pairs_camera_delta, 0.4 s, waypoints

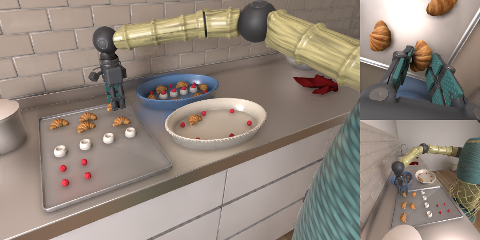R -242 -67 918, 0 85 53, -53 -45 72, 36. Base. Camera 475, 1 -85 -53

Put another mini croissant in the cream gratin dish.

position x=+70 y=-34 z=-28 rotation rx=+0.0 ry=+13.1 rz=+8.2 grip=-1 | base forward=+0 left=+0 turn_left=+0.0
